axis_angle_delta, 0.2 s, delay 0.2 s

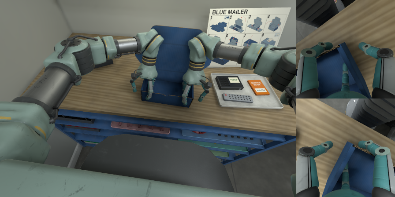R 490 -143 903, -35 -6 -94, 7 99 -9, 74, tips 0 -45 146, 39 22 147, -39 22 147. L 502 81 899, -34 10 -94, 4 99 9, 75, tips 0 46 146, 39 -23 146, -39 -23 147. Base. Head 7 55. Camera 100 8 1429, 56 7 -82, 13 -99 0

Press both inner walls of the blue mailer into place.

right position: -0.3 -1.6 0.7; rotation: -0.07 0.15 -0.99 3.6; gripper: 7.3; thumb: 0.0 0.0 0.0; index: 0.0 0.0 0.0; middle: 0.0 0.0 0.0
left position: 0.1 1.0 0.0; rotation: 0.69 0.62 0.36 0.6; gripper: 7.4; thumb: 0.0 0.0 0.0; index: 0.0 0.0 0.0; middle: 0.0 0.0 0.0
base: 0.0 0.0 0.0
head: 0.1 -0.1
